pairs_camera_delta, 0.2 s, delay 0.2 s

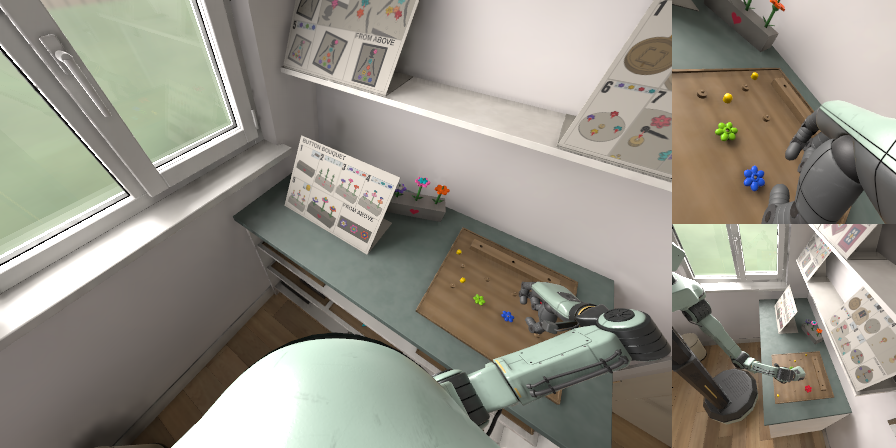R 538 251 700, 0 64 76, 19 -75 63, 21, tips 22 28 129, 23 84 131, 8 52 89, -13 48 79. Base. Camera 1589, 0 -64 -77

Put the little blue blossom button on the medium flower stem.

position x=+0 y=+18 z=+21 grip=+1 thumb thumb_x=+0 thumb_y=-1 thumb_z=+0 middle middle_x=+0 middle_y=+0 middle_z=-1 ring ring_x=+0 ring_y=+0 ring_z=+0
